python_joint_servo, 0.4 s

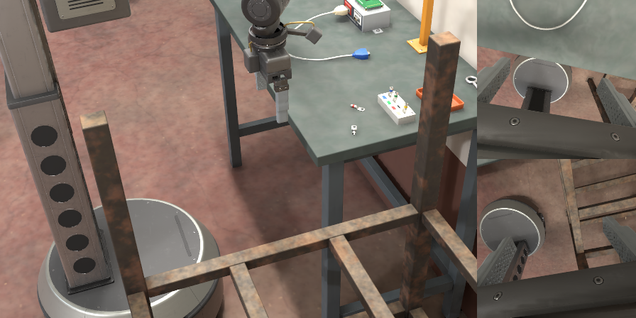R joints -28 121 4 132 -52 4 142, 339 -466 204, 0 0 -100, 0 -100 0, 110. L joints 101 -4 -98 77 -84 12 171, 527 -16 233, 0 0 -100, 0 -100 0, 110. Torso joints 786. Camera 1 -1523 953, 19 76 -63, 95 -30 -7
right.servo_j([-0.496, 2.116, 0.077, 2.300, -0.907, 0.062, 2.483])
right.gripper.move(0.110)
left.servo_j([1.756, -0.066, -1.713, 1.351, -1.460, 0.214, 2.987])
left.gripper.move(0.110)
torso.move(0.786)

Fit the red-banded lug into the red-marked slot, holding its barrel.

right.servo_j([-0.377, 2.016, -0.012, 2.321, -0.920, -0.049, 2.336])
right.gripper.move(0.096)
left.servo_j([1.758, -0.070, -1.712, 1.352, -1.462, 0.214, 2.992])
